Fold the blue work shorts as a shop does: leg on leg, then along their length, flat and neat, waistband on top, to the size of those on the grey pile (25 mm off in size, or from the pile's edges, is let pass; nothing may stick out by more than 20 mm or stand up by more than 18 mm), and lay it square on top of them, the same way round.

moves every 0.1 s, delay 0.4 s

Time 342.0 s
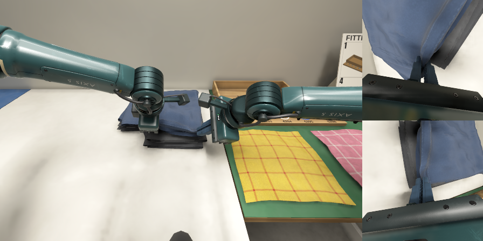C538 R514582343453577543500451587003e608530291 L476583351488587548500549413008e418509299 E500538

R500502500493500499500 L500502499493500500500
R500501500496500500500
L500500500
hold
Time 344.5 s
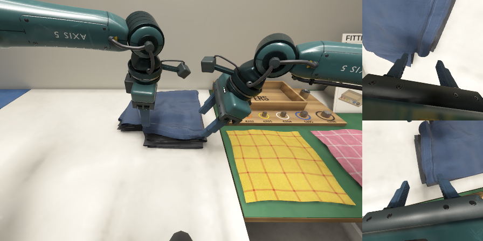C538 R514567335453585522500475597064e607522290 L476567343488596524500525403064e417504296 E500538

R507497498500500498500 L490500498499502492500e480503492
R510495496499501498500 L488500497498502491500
R512494495499501497500 L485500497497502488500
R514494495499501497500 L483501496497503485496
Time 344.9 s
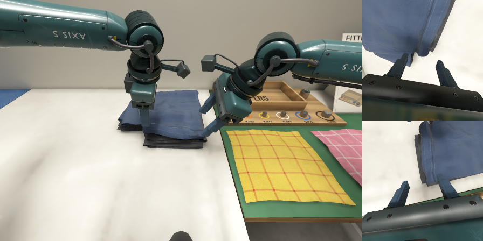C538 R514567334453586522500475597064e607522289 L475567343489597524501524403064e416505296 E500538

R515494495499501496500e507493491 L481502496497503484500
R516493494499500496500 L483502497497503484500
R516494493499500496500 L484502497496503484500
R516494494499501496500 L486502497496503484495
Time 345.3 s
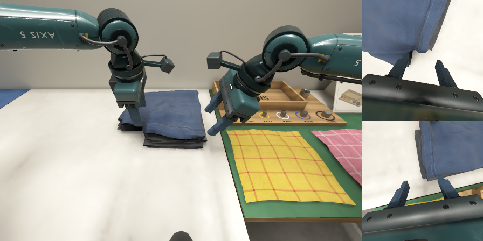C538 R518564333456587521500476597064e609521287 L471566342503598521501521402061e405507292 E500538

R516493495499501496500 L487502498497503484500
R516493495499501496500 L488502499497503484500
R516494494499501496500 L490504499497502484500
R516494494499501496500 L491505499496501484500
